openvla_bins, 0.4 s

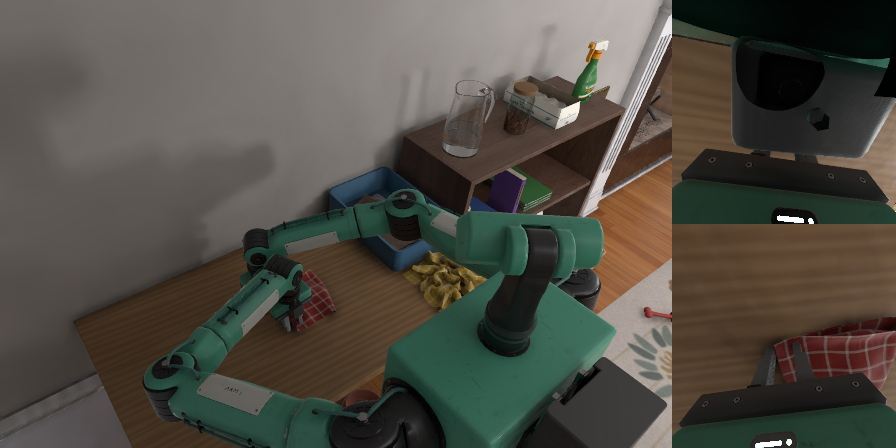R -189 205 1488, 1 72 70, 78 -44 44, 26. L -112 257 1432, 5 69 72, 79 -47 40, 26. Base. Camera 1158, 4 -75 -66

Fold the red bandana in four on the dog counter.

130 127 129 128 128 128 46 131 126 129 127 128 128 45 128 128 128
